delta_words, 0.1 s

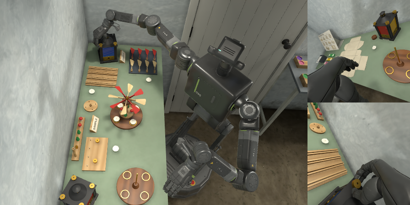R -231 1346 1413, 0 100 -1, -82 -1 -57, 20, tips 15 30 124, 24 65 125, 6 64 125, -10 40 66, -21 39 59. L 222 1234 433, 0 100 0, 74 0 67, 96, tips 15 12 123, 21 -106 124, 4 -106 125, -13 -107 122, -28 -104 102. Base. Camera 1521, 8 81 57, 99 -10 0

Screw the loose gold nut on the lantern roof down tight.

R near 1 cw 9 close 19t502518494i499490497m500492497r500500497l500500497 L right 0 B500500500
